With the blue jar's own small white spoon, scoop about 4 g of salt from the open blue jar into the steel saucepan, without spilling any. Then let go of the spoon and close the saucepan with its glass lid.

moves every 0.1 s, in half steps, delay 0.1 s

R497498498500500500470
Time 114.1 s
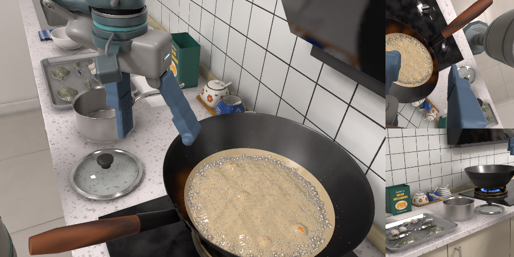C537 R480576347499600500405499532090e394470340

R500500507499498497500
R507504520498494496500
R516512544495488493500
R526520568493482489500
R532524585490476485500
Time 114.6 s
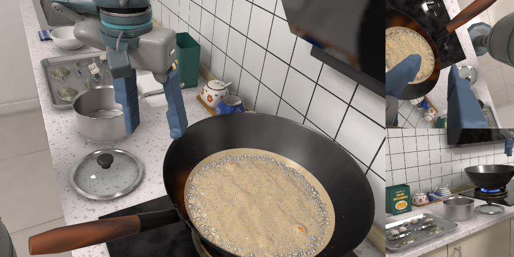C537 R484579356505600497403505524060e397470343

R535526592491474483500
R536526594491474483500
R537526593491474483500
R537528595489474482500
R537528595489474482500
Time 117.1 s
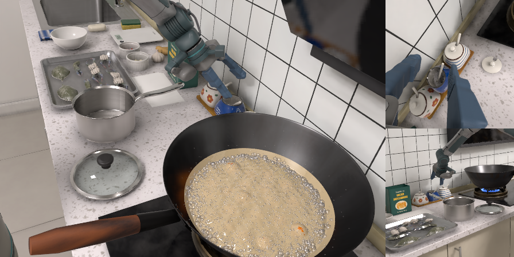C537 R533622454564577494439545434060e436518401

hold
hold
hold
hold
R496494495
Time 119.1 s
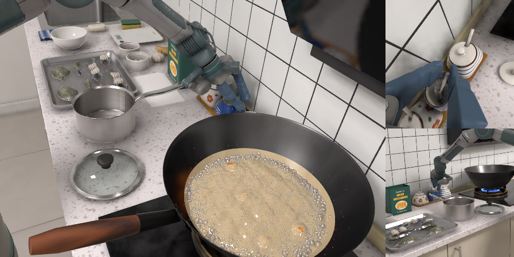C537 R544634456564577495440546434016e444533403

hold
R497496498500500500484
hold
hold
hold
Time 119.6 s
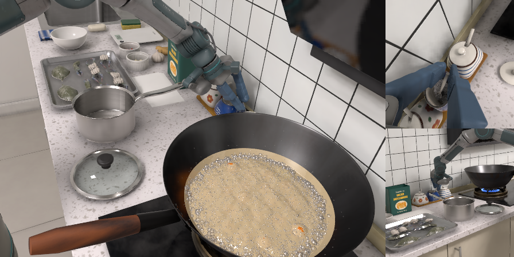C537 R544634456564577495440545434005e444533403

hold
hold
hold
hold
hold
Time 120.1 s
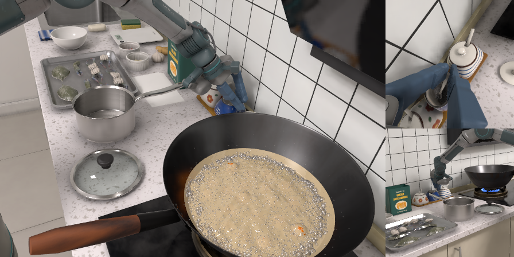C537 R544634456564577495440546434005e444533403

hold
hold
hold
hold
hold
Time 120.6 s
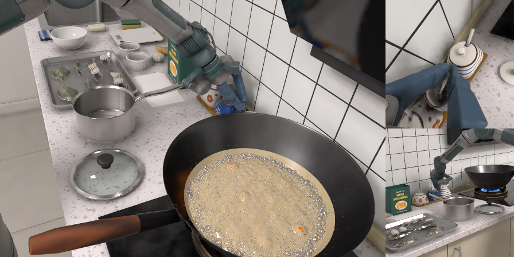C537 R544634456564577495440546434005e444533403

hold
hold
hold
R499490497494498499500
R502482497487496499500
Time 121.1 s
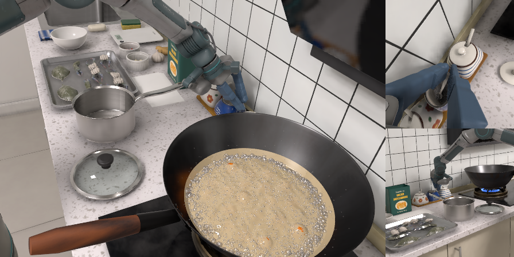C537 R545633456564576493441544432005e444533403

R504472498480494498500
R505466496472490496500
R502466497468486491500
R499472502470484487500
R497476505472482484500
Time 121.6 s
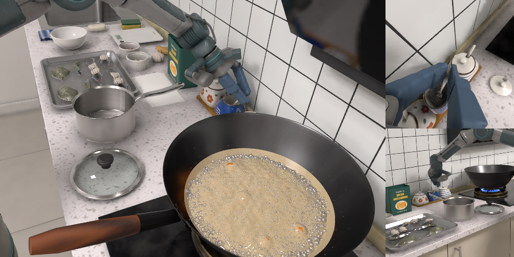C537 R546626456571569483452528417006e442535406

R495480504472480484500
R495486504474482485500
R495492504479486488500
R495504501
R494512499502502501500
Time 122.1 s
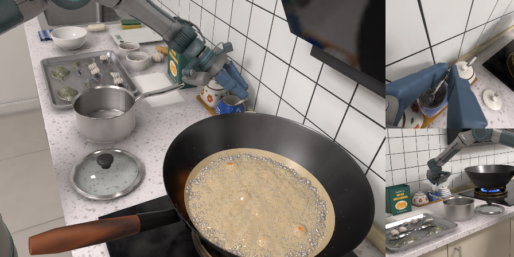C537 R545625457579558481465517408004e439536409

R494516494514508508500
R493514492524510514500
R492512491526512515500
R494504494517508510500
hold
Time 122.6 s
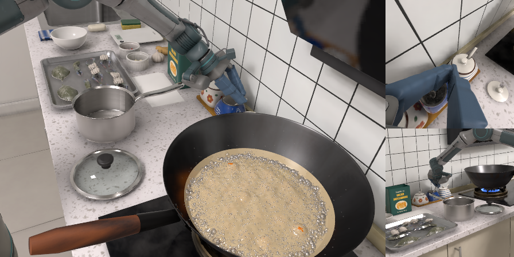C537 R544629456571568485455528415000e441534407

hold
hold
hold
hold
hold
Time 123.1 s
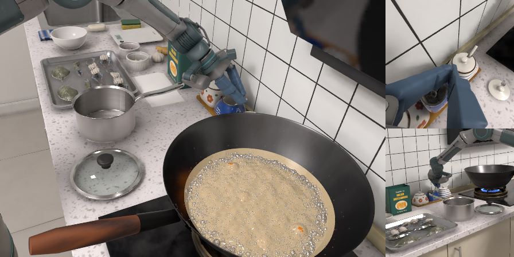C537 R544629456571569485455528415000e441534407

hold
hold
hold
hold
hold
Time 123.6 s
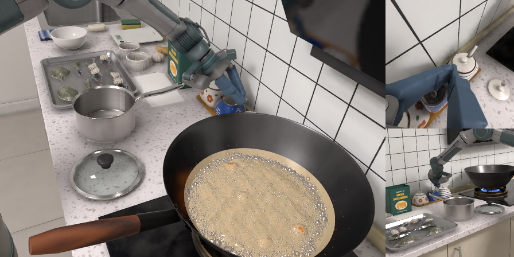C537 R544629456571569485455528415000e441534407

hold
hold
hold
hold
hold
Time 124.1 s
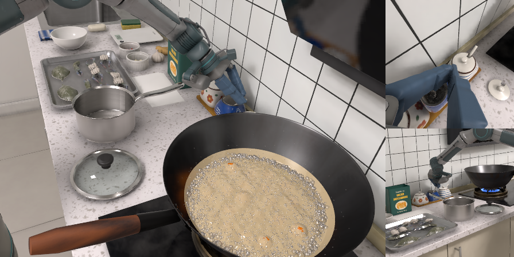C537 R544629456571569485455528415000e441534407

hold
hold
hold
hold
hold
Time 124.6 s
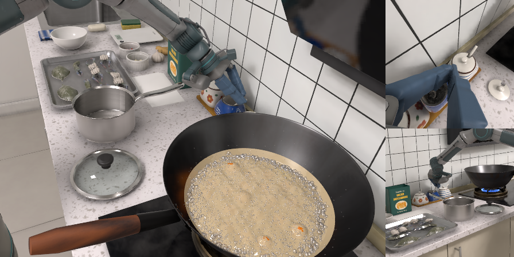C537 R544629456571569485455528415000e441534407

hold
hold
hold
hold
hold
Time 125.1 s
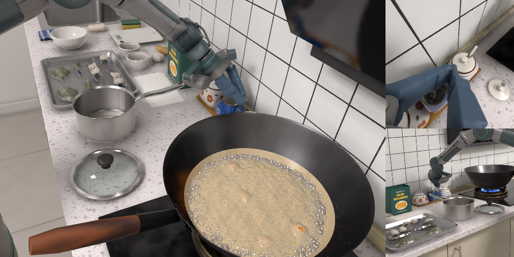C537 R544629456571569485455528415000e441534407

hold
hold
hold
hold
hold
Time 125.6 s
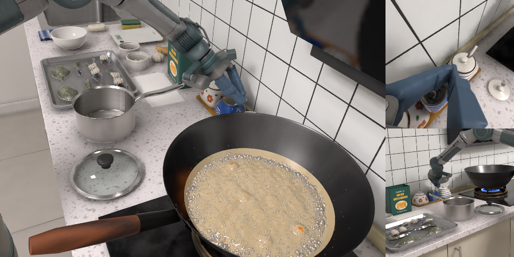C537 R544629456571569485455528415000e441534407

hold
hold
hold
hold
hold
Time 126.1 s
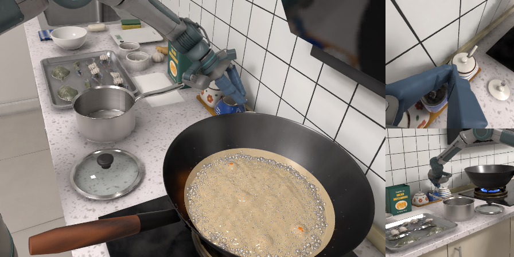C537 R544629456571569485455528415000e441534407

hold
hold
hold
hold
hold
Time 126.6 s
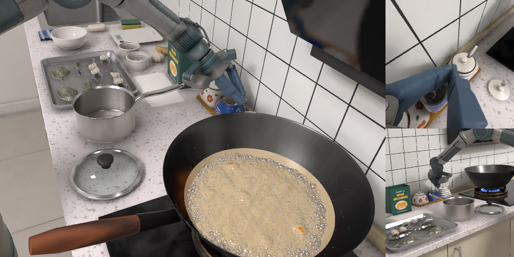C537 R544629456571569485455528415000e441534407

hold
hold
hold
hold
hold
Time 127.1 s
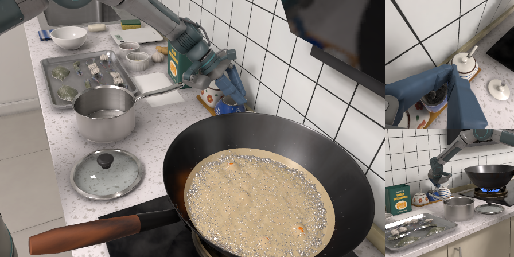C537 R544629456571569485455528415000e441534407

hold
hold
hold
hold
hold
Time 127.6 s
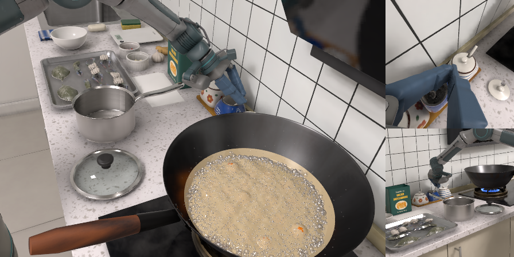C537 R544629456571569485455528415000e441534407

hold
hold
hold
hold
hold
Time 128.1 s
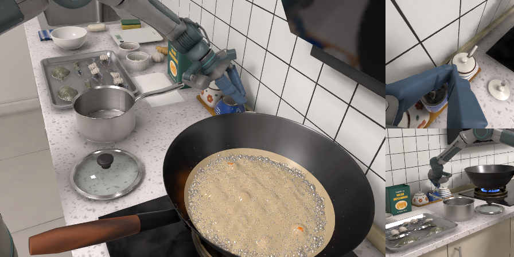C537 R544629456571569485455528415000e441534407

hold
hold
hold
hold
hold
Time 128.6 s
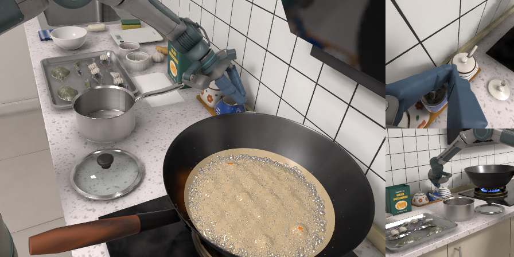C537 R544629456571569485455528415000e441534407

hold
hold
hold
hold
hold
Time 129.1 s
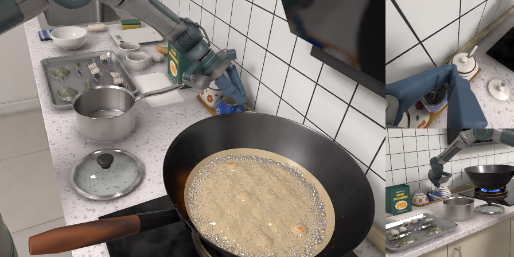C537 R544629456571569485455528415000e441534407

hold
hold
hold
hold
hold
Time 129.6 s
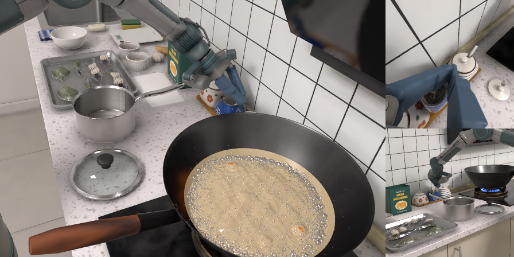C537 R544629456571569485455528415000e441534407

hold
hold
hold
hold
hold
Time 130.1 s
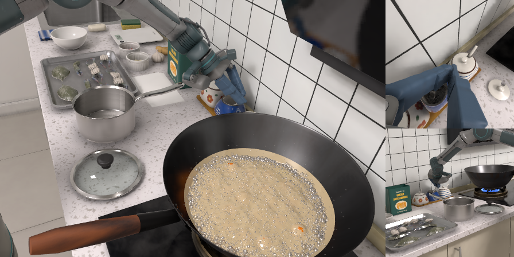C537 R544629456571569485455528415000e441534407

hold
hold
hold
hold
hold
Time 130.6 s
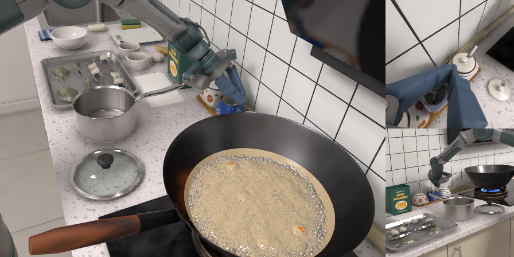C537 R544629456571569485455528415000e441534407

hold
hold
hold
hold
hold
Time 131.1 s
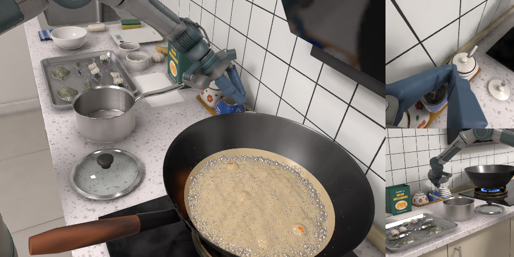C537 R544629456571569485455528415000e441534407

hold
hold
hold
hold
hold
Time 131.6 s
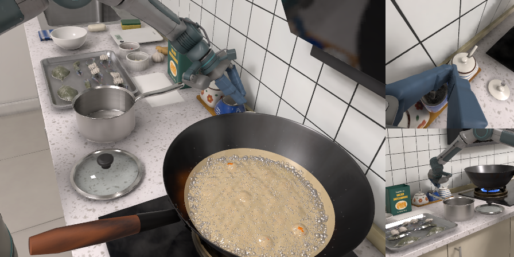C537 R544629456571569485455528415000e441534407

R496496500504498500540
R496498500509496501500
R494498499514494499500
R494498499519492499500
R493496500523490500500
